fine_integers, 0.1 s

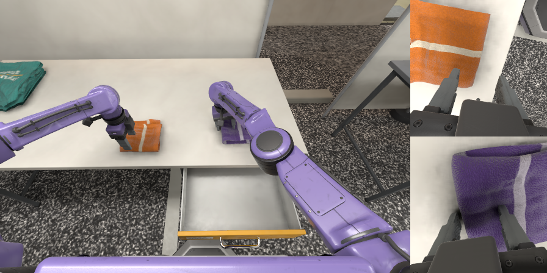R 649 -97 800, 0 -18 -98, 1 -98 18, 61. L 516 294 882, 0 0 -100, -100 -1 0, 59. Base. Head 0 54. Camera 123 0 1453, 58 0 -81, 0 -100 0
64854,-9744,79985,29644,172,57,6079,51639,29436,88219,-22327,22098,-76,5872,0,0,0,-13,9500

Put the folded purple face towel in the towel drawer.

64615,-9873,79770,29598,172,54,5479,51662,29423,88207,-22329,22100,-71,5872,-19,0,0,-29,9495
